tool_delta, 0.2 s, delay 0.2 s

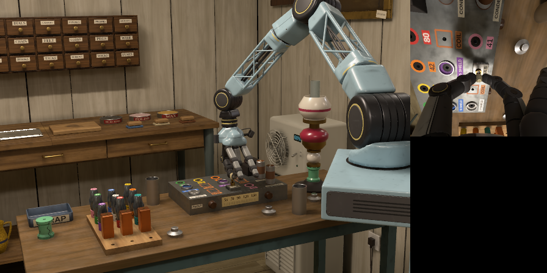R 87 548 1883, 4 100 -6, 41 -7 -91, 9, tips 0 -16 174, 30 126 156, 0 16 177, -30 126 155. Base. Camera 669, -1 21 98, 100 3 0

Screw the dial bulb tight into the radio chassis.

R500499508500500500491t500538476i500500500m500443455r500500500
